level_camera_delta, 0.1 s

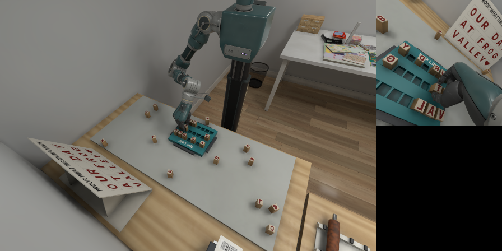R -45 694 620, 1 100 1, -54 2 -84, 8, tips 16 29 124, 16 59 126, 7 45 62, -10 42 56, -22 42 51. Base. Camera 1572, -3 74 67, 100 4 0

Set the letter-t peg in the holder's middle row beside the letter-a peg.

R500500499500500500501t500499500i500502500m500500500r500500500l501499501
